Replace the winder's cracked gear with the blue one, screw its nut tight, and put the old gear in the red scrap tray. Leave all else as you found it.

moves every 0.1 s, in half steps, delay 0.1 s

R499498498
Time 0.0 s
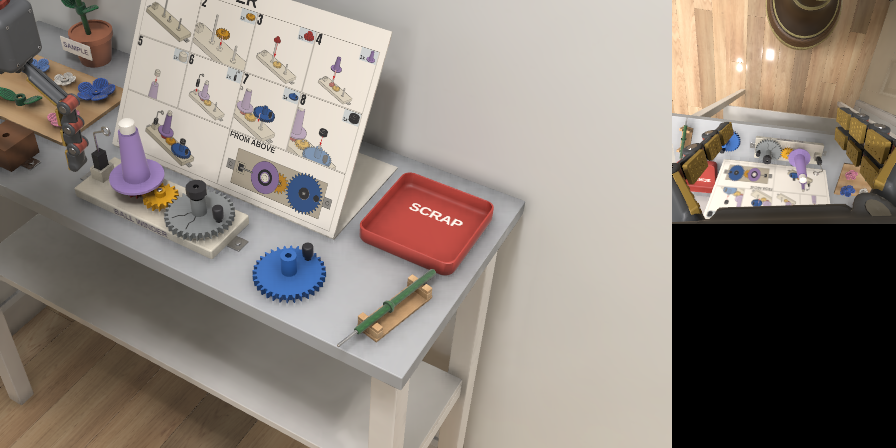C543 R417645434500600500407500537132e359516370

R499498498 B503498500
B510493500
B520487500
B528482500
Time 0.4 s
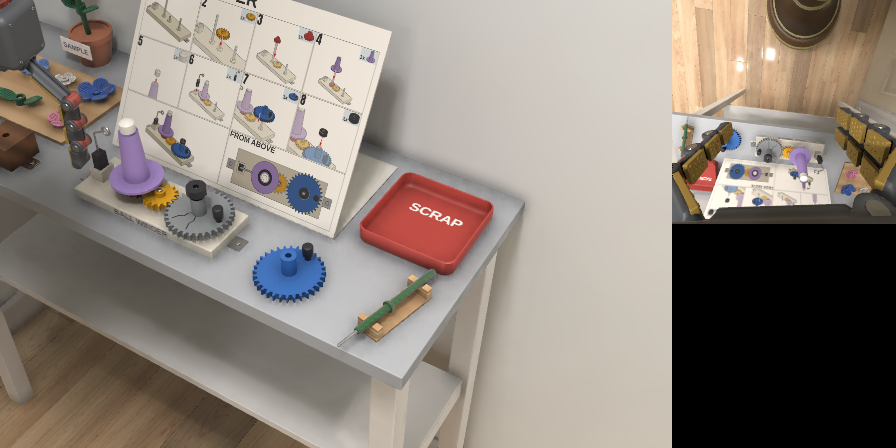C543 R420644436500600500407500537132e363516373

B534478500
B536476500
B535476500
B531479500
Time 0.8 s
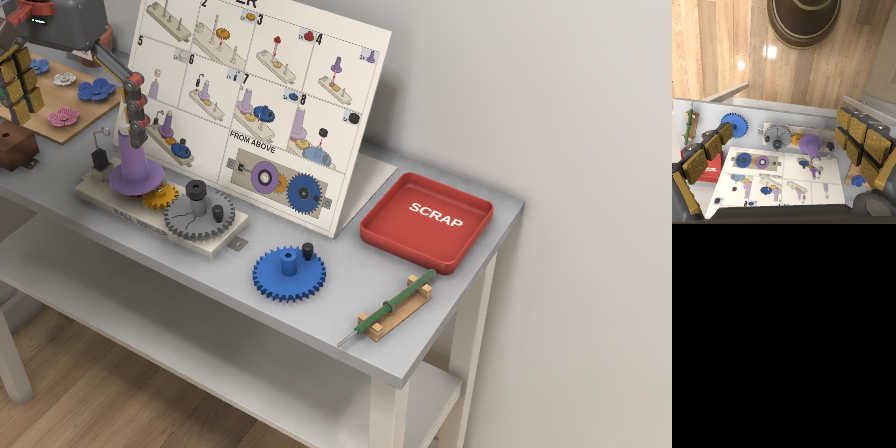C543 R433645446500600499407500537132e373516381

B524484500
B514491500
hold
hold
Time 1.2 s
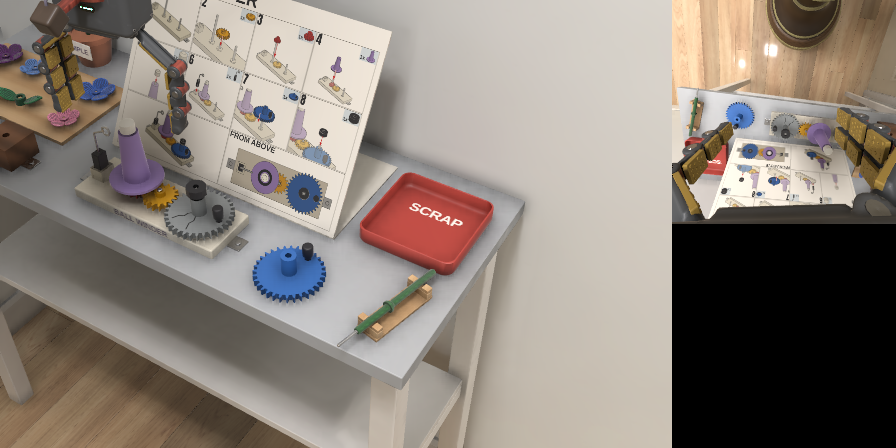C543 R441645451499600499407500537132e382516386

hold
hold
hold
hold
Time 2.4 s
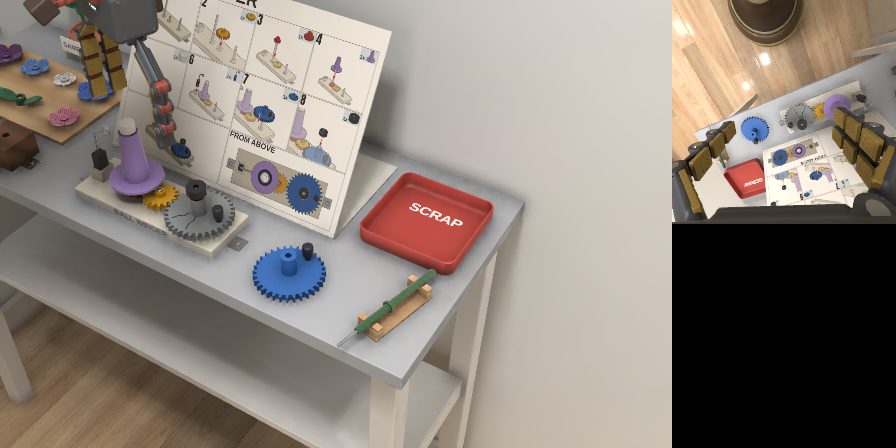C543 R445651460499600498455501589119e390521396

R521536552503608497460
R519538551502608499460
R519540549502610499460
R518548547502610499460
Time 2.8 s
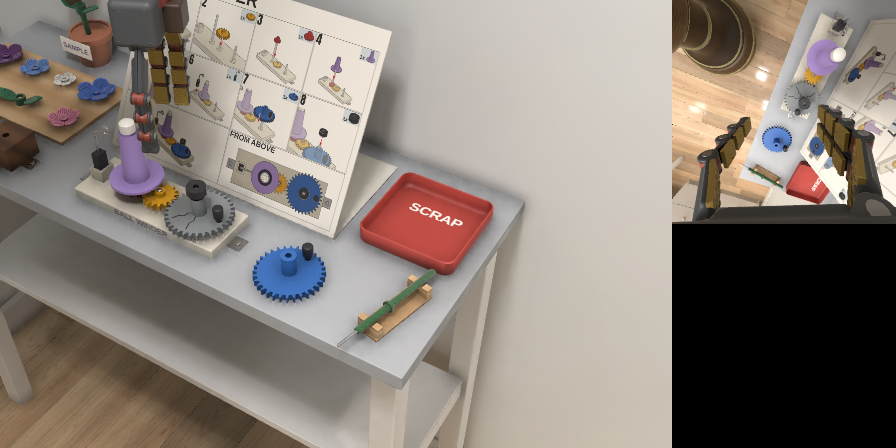C543 R449660471499600499530501595083e397527406

R516552540502610499461
R512558532502608499500
R510560524502608499500
R506562516502610499500
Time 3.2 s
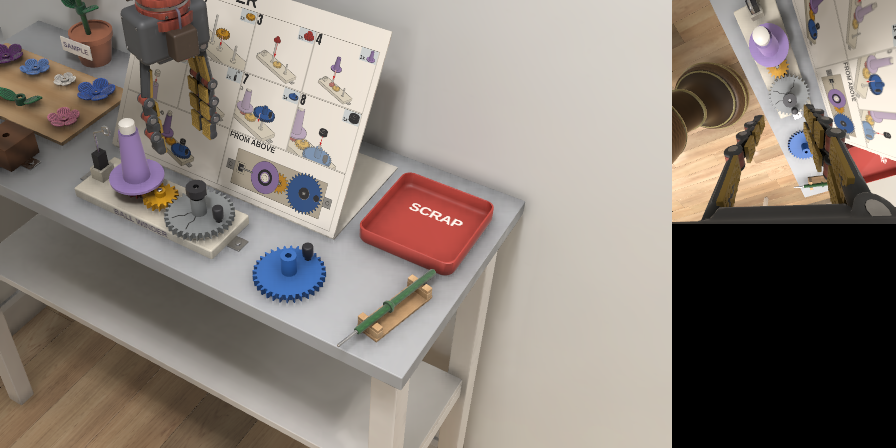C543 R452672478499600499588501547047e403535415

R503556511502610499500
R500546506501608498500
R499534502501592498500
R498522499502572499500
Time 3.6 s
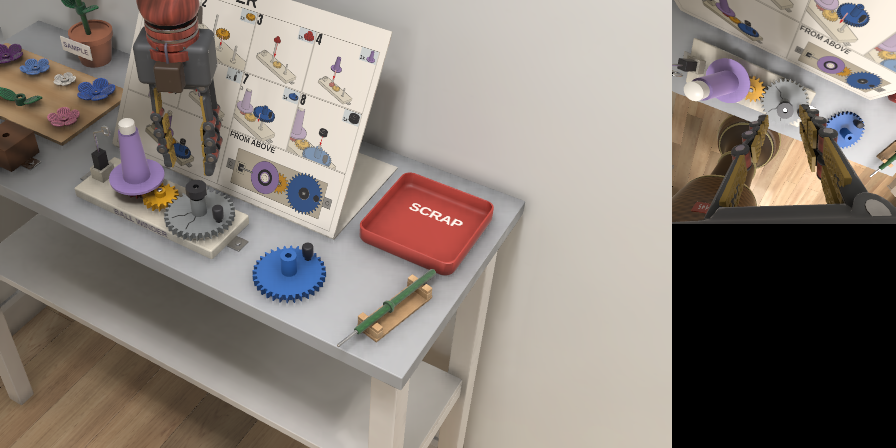C543 R453682480500600499598500482044e406539420

R499510498502542501500
R499500498
hold
hold
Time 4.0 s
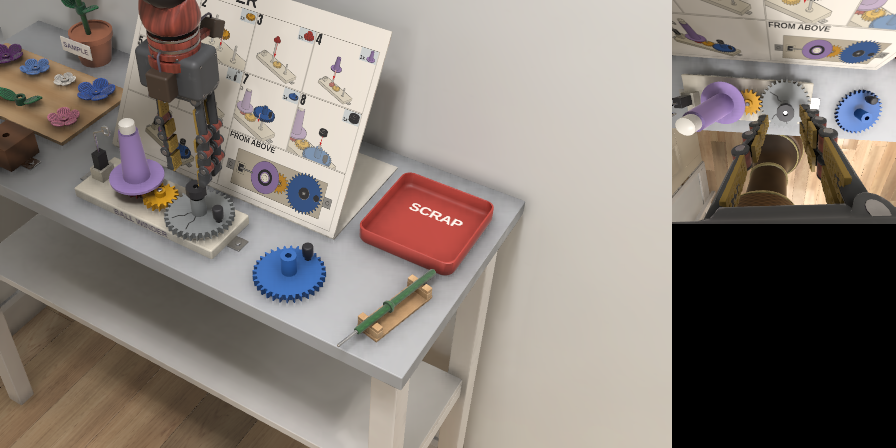C543 R453685480499600500591500458044e407541421

R499496498501500498500
R499500498
R501520496500502500500
R501540496500504500500
R501546496500504500500
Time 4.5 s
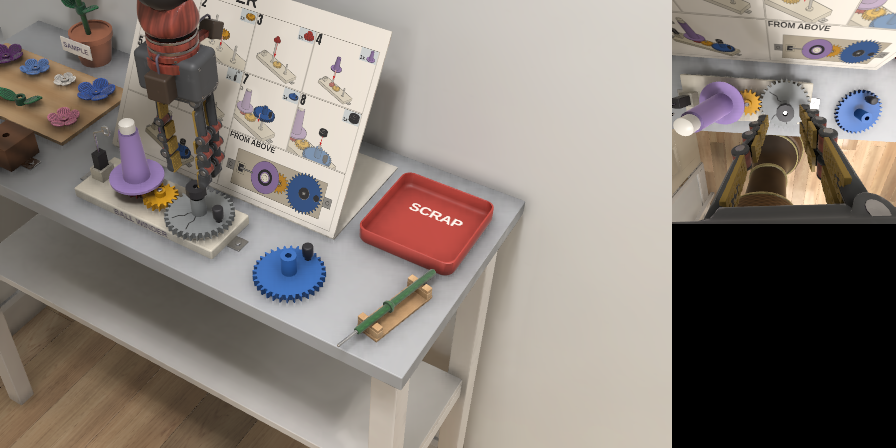C543 R453686480500600500590500457044e407542421

R499536498500502500500
R499516498
R499502498
hold
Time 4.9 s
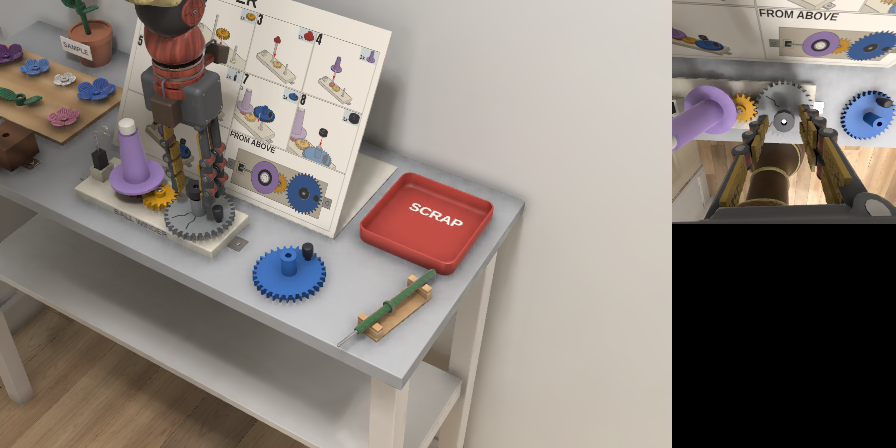C543 R453694479500600499590500455044e410546424

R499498498500500500474
R498498499
hold
hold
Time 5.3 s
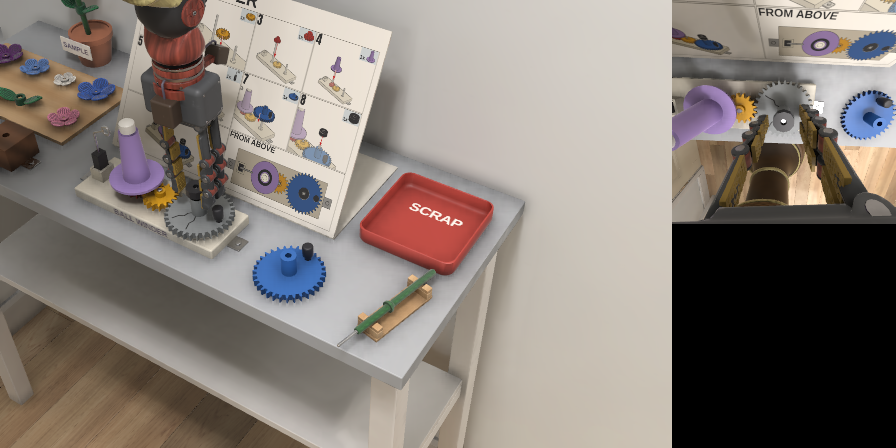C543 R453694479500600500590500455044e410546424

hold
hold
hold
hold
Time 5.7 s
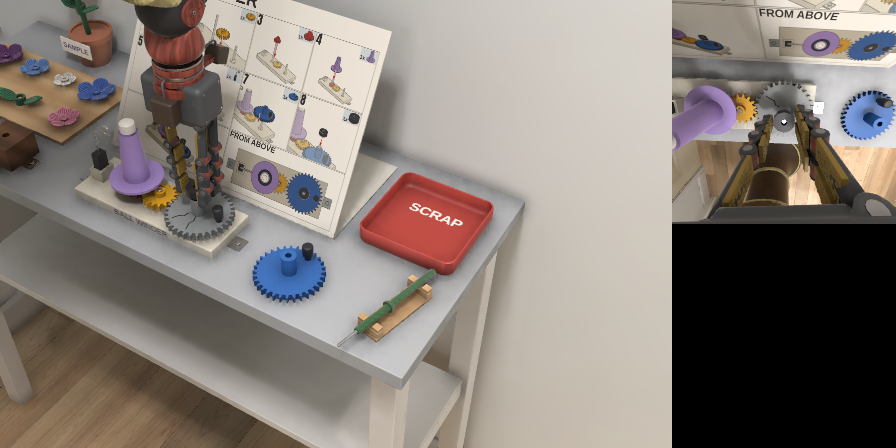C543 R453694480500600500590500455028e410546424

hold
hold
R501496498500492500500
R501496498500454500500
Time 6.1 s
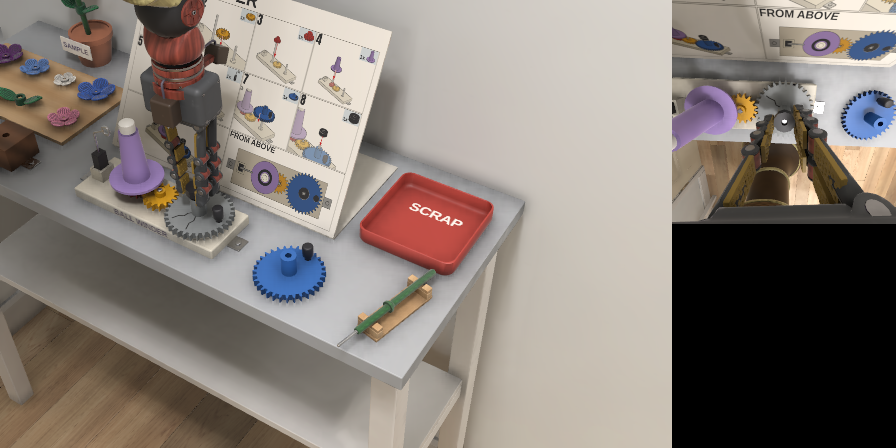C543 R453694480500600500590500455027e410546424

R501496498500410500500
R501496498500384500500
R499496498500380500500
R499496498502380501500
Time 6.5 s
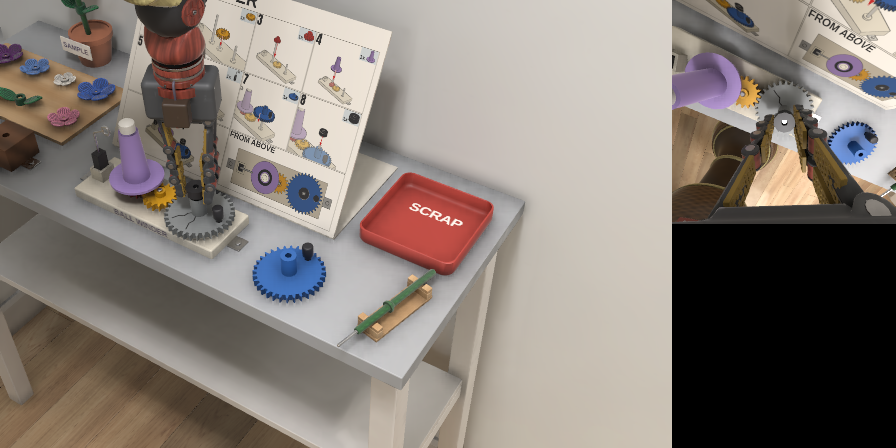C543 R453694479499600499599501516027e410546424

R499496498502382501500
R498496499500382500500
R498496499500382500500
R498496499500380500500
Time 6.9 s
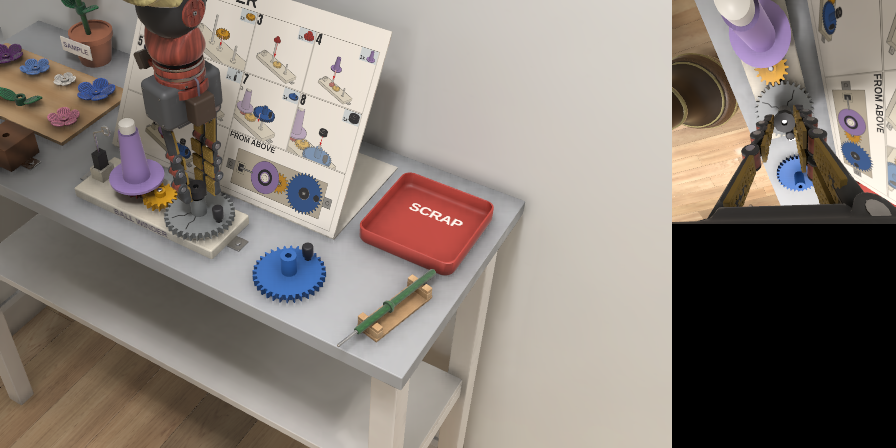C543 R453694479500600500563501577027e410546424

R498496499500382500500
R496496499500382500500
R496496499499382502500
R497496497499382502500
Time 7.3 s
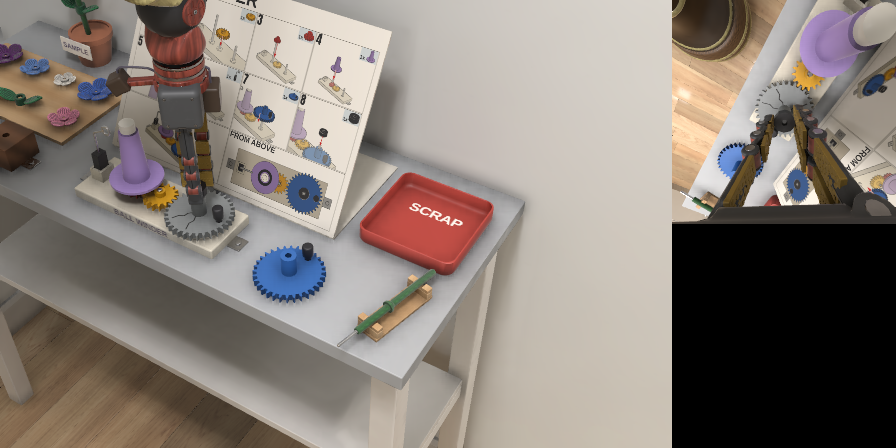C543 R453694480500600500475500597027e410547424

R497496497499382502500
R495496496500380500500
R495496496499380502500
R495496496499382502500
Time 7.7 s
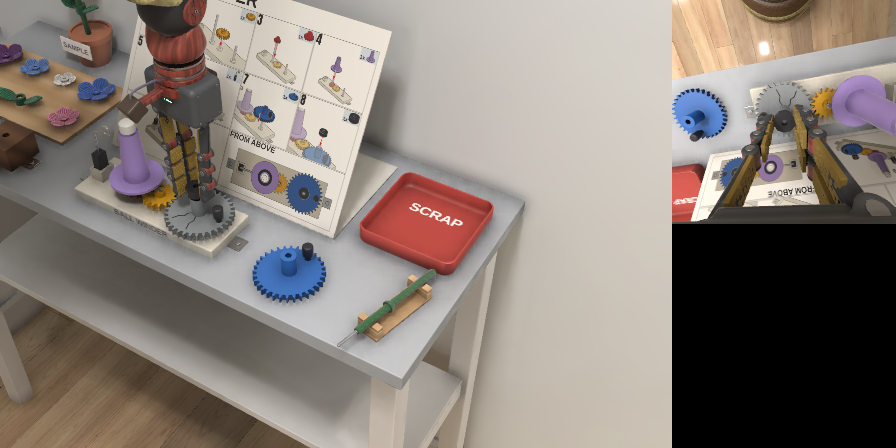C543 R453694480500600499416500555027e409547424

R495496495499382502500
R495496495499382502500
R497496495499382502500
R497496495499382502500
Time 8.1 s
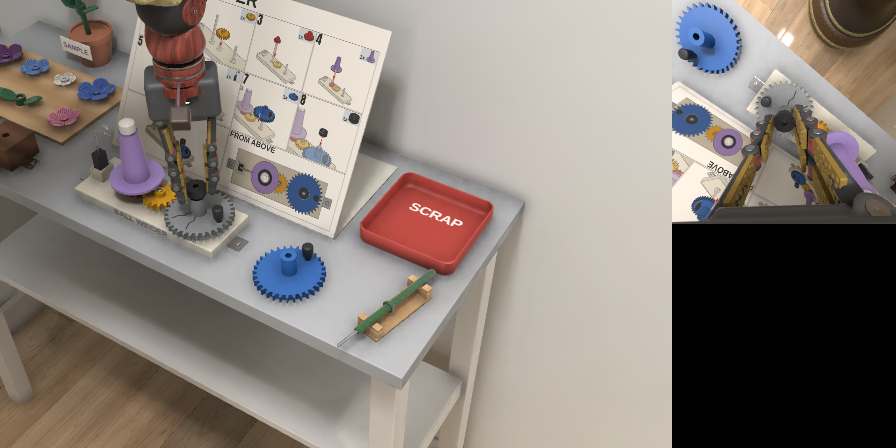C543 R453694480500600500406500465027e409546424

R497496495500382500500
R497496495498382499500
R497496495498380499500
R497496495498380499500
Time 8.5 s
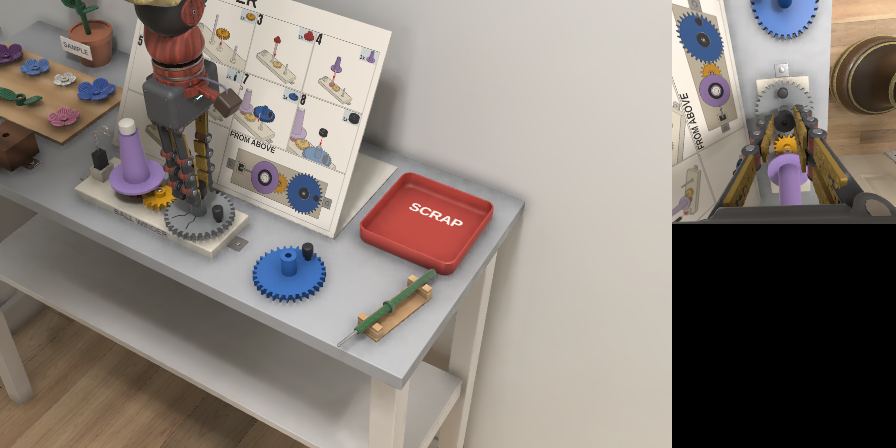C543 R453694480500600500454500411027e409546424

R499496496500382500500
R499496496500382500500
R499496496500390500514
R499496496498428499500
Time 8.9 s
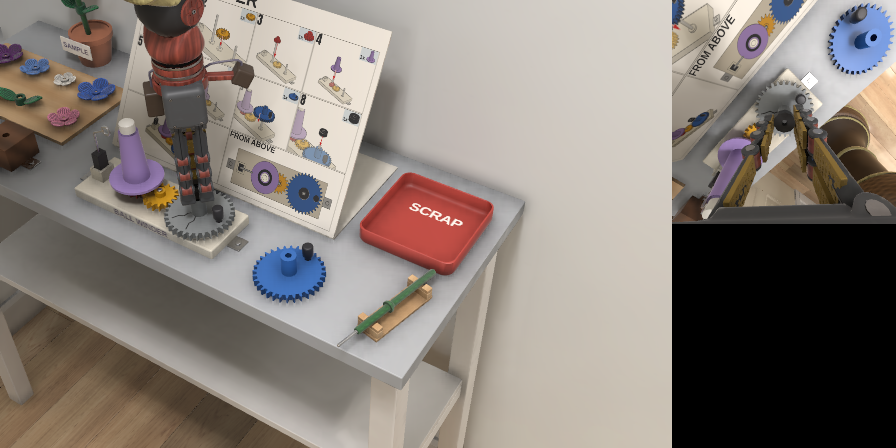C543 R453694480500600500535500406027e409546424

R499496496500470500500
hold
hold
hold
